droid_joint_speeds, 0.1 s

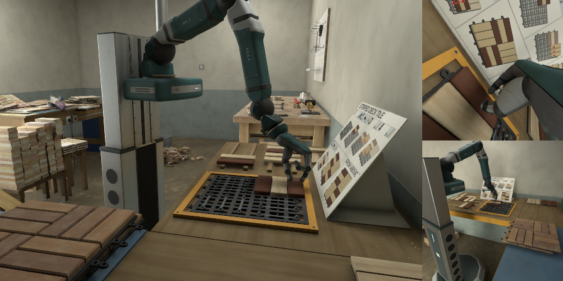R joints 6 59 108 -28 -28, 607 -56 52, 9 -29 -95, 96 28 0, 9, tips 15 29 124, 15 64 125, 6 44 74. Torso joints 806. Base. Camera 803 -958 366, -47 86 -22, 88 48 0

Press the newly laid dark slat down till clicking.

[0.00, 0.03, -0.01, -0.02, 0.00, 0.91, -0.009, -0.015, 0.000, 0.000, 0.018, 0.002, 0.000, 0.000, 0.000, 0.000, 0.000, 0.000, 0.00]
